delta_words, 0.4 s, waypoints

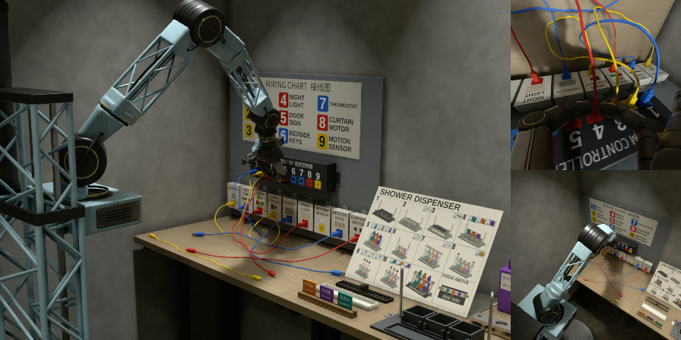R 60 470 2364, 11 85 51, -62 -34 70, 10, tips 0 -19 157, 30 126 156, 0 15 160, -30 127 155. Base. Camera 700, 0 18 98, 100 0 0

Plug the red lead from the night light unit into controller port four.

R down 2 tipnear 1 open 5t500496500i500499500m500503499r500499500 B500500500
